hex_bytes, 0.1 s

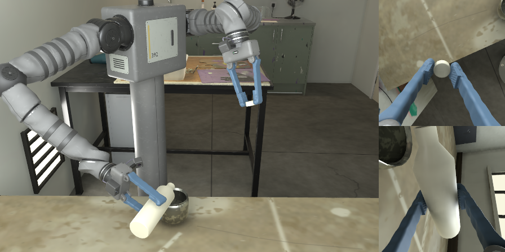R -90 566 742, 79 26 -56, 23 -97 -12, 49. L 174 320 916, 22 93 -31, -71 37 60, 28. Camera 681, 0 40 92, 100 0 0

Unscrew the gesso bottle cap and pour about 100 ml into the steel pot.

8008008007FE7FD7F4A6C800800800800800800DA1
